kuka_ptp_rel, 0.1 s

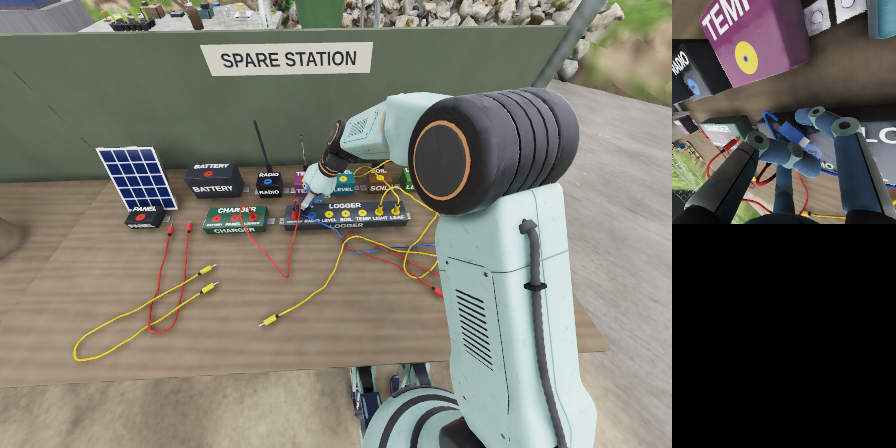R joints -17 29 87 32 44 135, 536 275 52, 10 47 -88, -75 -54 -37, 35, tips 0 29 102, 21 12 147, -21 12 147. Torso joints 141. Base. Head -3 54. Camera 57 206 581, 58 -3 -81, -5 -100 0

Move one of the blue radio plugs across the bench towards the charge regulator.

GRIP(15.9)
SET_index({index_x -8.6, index_y -4.6, index_z -3.0})
SET_middle({middle_x 8.0, middle_y -4.5, middle_z -3.0})
